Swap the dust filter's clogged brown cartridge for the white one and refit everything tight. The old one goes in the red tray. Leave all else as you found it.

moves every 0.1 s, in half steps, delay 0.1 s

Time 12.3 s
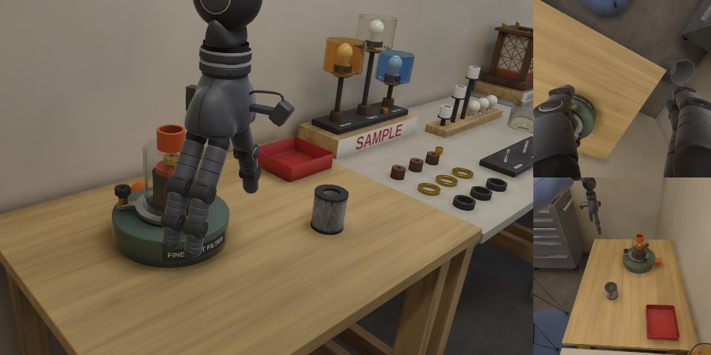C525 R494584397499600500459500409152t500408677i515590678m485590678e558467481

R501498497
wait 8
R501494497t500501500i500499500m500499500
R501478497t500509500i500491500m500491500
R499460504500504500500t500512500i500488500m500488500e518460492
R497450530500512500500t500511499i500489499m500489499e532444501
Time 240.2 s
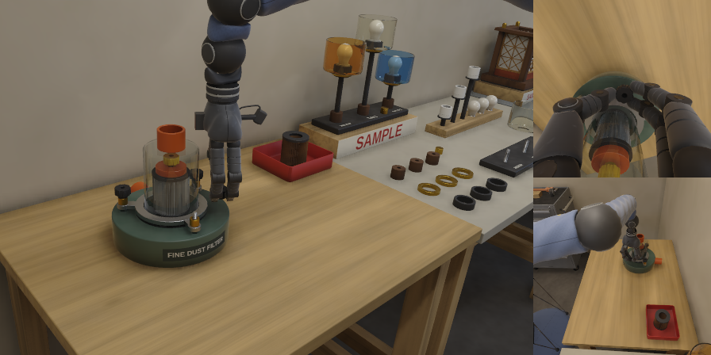C525 R488611473500600500522500402018t500480676i515522677m485520678e577492526

R502442453502560499500e492446469
R499462450500568500500e485464467
R491478450500570500500e479492473
R484490455500570500500e473498469
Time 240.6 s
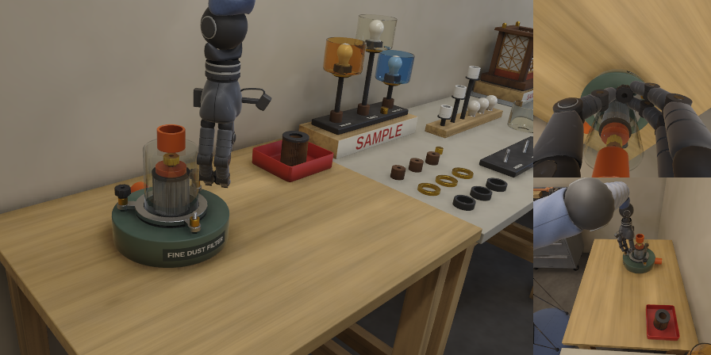C525 R488603463499600500473500404018t500480676i515522677m485520678e575484520

R478496457500570500500e469494462
R471496461500568500500e465508463
R469498468500562500500e468522472
R474500479500548500500e475524481
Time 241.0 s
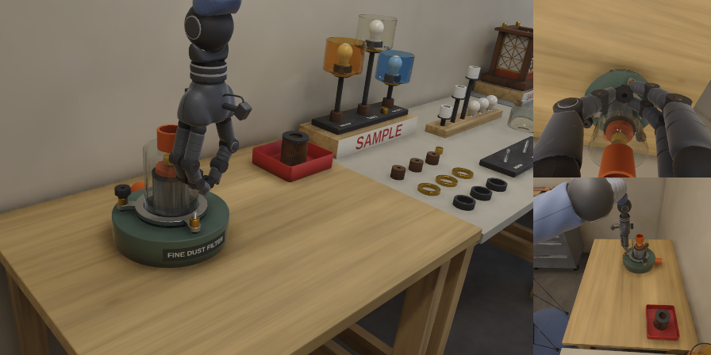C525 R482603455500600500430500429018t500480676i515522677m485520678e569484513

R483496485500532500500e483504480
R493496492500516500500e492496488
Re497502497
R501498497
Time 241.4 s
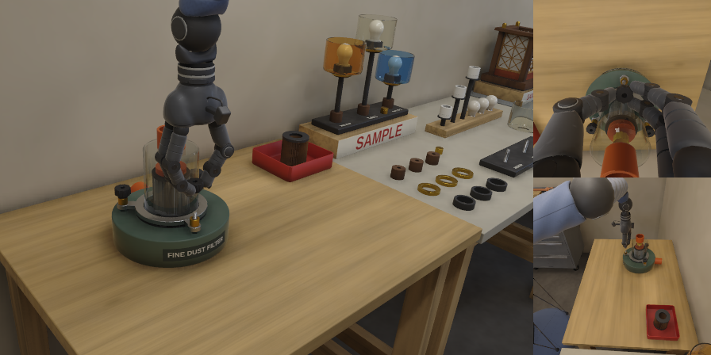C525 R479602454500600500420500440018t500480676i515522677m485520678e567484510

hold
hold
hold
R501516497
R501534497
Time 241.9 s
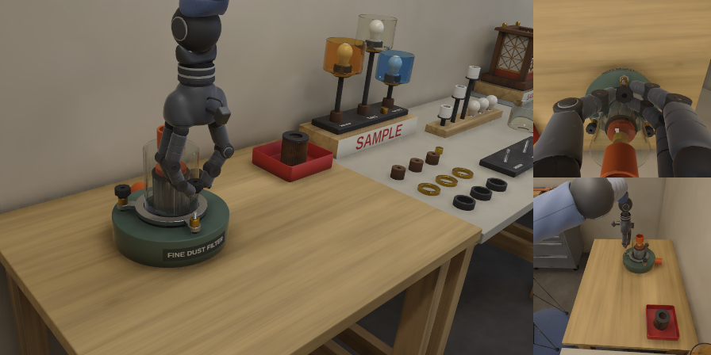C525 R479603454500600500420500440018t500480676i515522677m485520678e566485510

R501544497
R501540497e492524500
R501528497501500502500
R503516497
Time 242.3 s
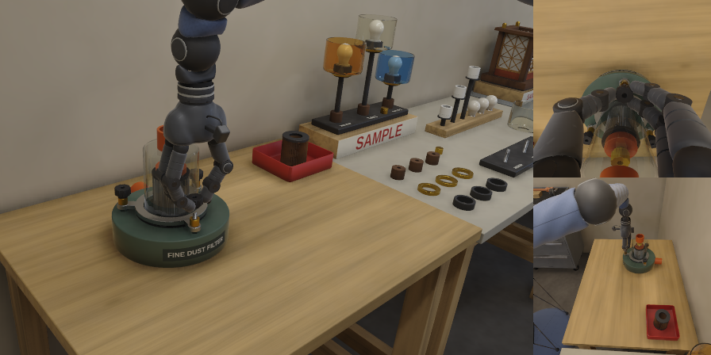C525 R479612454500600500420500440018t500480676i515522677m485520678e565490510

R503506497
R501502497
hold
hold
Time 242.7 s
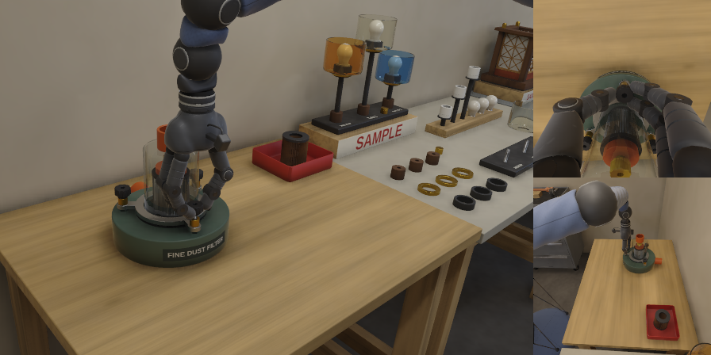C525 R479614454500600500420500440018t500480676i515522677m485520678e565490511

R501498497
R501500497t500510497i500492498m500491497
Rt500503499i500497499m500497499
Rt500499500i500501500m500501500
Rt500498500i500502500m500502500
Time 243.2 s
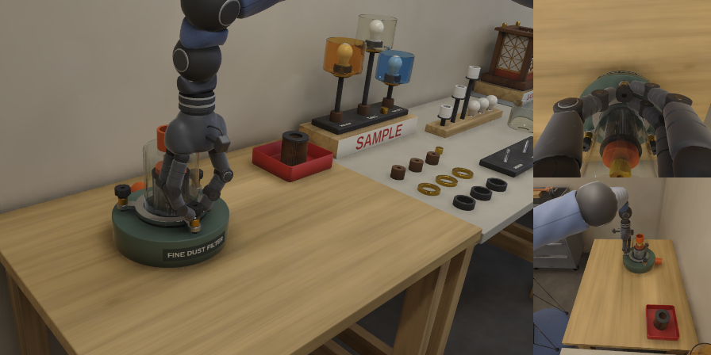C525 R479615454500600500420500440019t500479676i515522678m485520678e565491511

Rt500497500i500503500m500504500
Rm500503500
Ri500502500
hold
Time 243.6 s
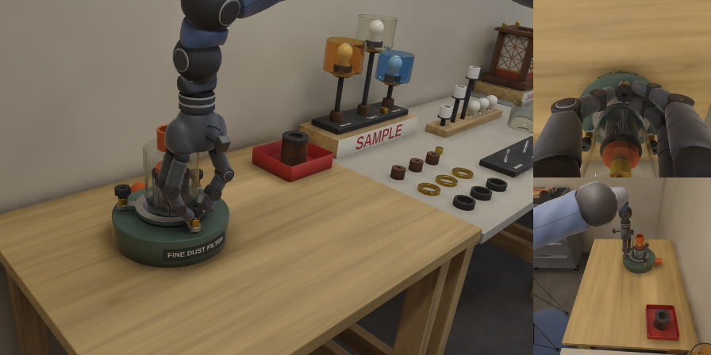C525 R479614454500600500420500440026t500476677i515526678m485524678e565491511

R502498499t500499500i500500499m500501500
R504498511t500498500i500498500
R502498518i500499501
R473498506
R447500491i500494499
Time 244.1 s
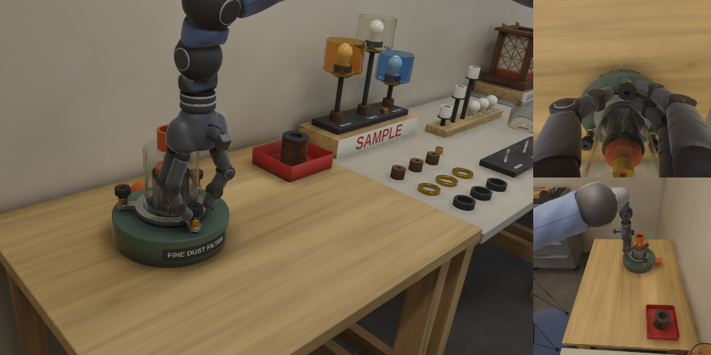C525 R479614456500600500420500440031t500474677i515530679m485524678e564491511

R467500483
R510498486i500499500
R533496479e507498510
R533496466e503498503
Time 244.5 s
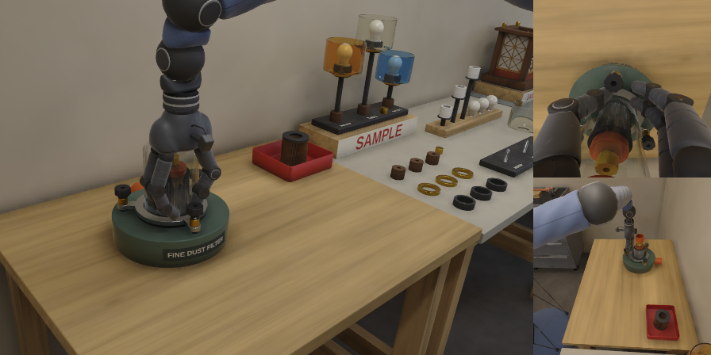C525 R475615454500600500420500440030t500472677i515524678m485525678e563492508

R518496450t500504499e489502485
R508498447
R536498476t500509498
R567498514t500509498
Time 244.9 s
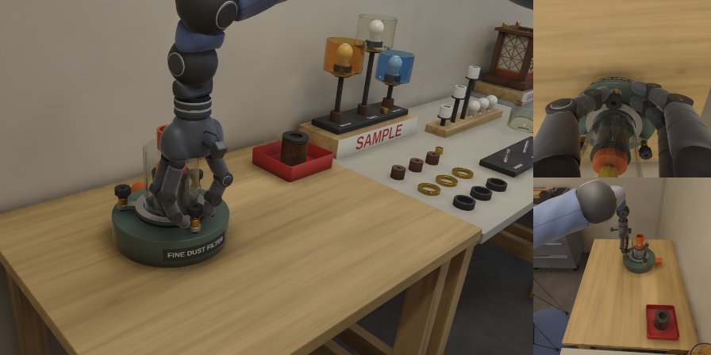C525 R479615445500600500420500440031t500471677i515525678m485525678e562491508

R541496531t500502500
R489496531t500498501
R462500539m500494498e494504494
R460500546t500498500m500490497e494502494
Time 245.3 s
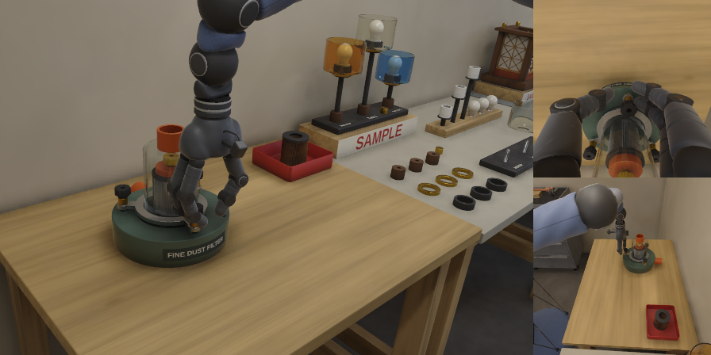C525 R483615451499600500421499439032t500475677i515525678m485533680e566491512

R450498522m500489497e480508475
R440496496i500496499e463516455
R469498482m500500501e476510470
R510496486m500502501e501502502
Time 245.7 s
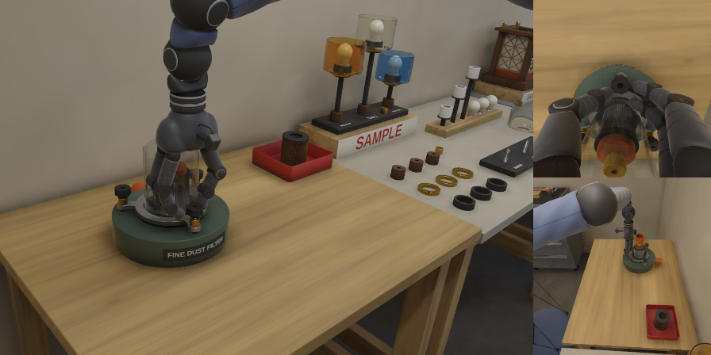C525 R472615455500600500420500440029t500473677i515525679m485523677e562492507

R533496479e507500510
R532496467t500502500
R516498451
R507498448t500505499
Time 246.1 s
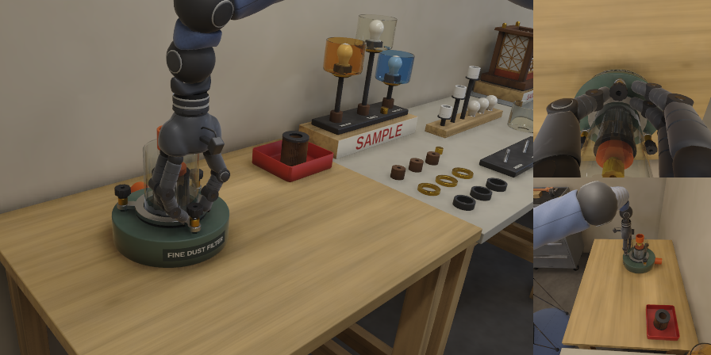C525 R478615451500600500420500440033t500469678i515525678m485524678e562491508

R536498476t500508498
R567498513t500508498
R539496532t500502499e527500538
R489496531t500499500e501500502
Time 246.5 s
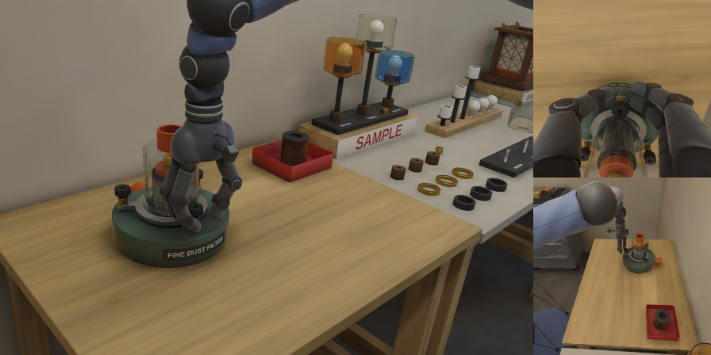C525 R486615448499600500420500440028t500475676i515525678m485528679e566491513

R464500539
R462500545m500490498
R449500524m500489498
R436498497i500497499m500493498
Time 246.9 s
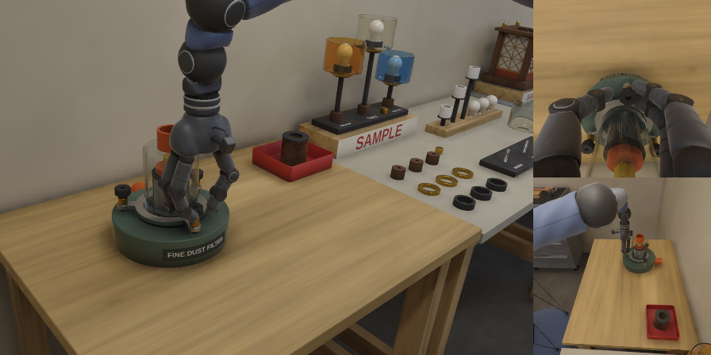C525 R479615456500600500420500440031t500474676i515530679m485526678e564492511

R467498483m500499500
R512496484t500499500m500502500
R533496479e507496508
R533498466t500501500e503496501
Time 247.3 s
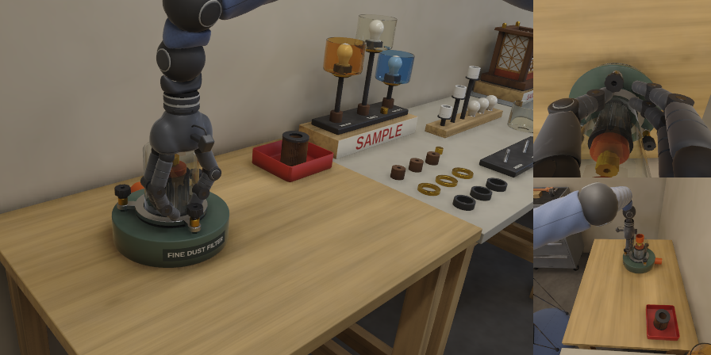C525 R475615454500600500420500440030t500472677i515525678m485524678e563492509

R516498451
R507498448t500505499
R536498476
R567498513t500508498
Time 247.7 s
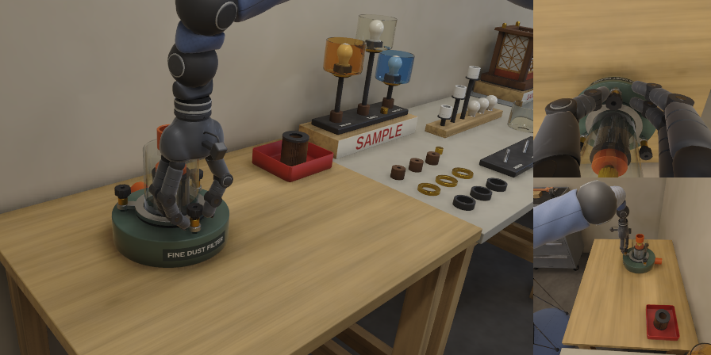C525 R479615446500600500420500440032t500471677i515525678m485525678e562492508

R539496532t500502499
R489496531t500499500e501502502
R464500539m500494499
R459500544m500489498
